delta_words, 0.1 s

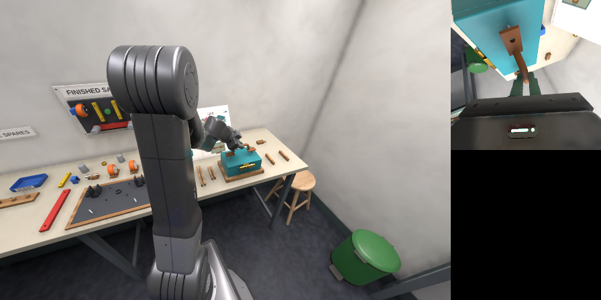R 79 446 617, 55 71 44, -31 -32 90, 12. Base. Camera 613, 0 61 79, 100 0 0

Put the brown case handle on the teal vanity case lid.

R right 1 down 7 away 1 cw 1 close 12 B500500500
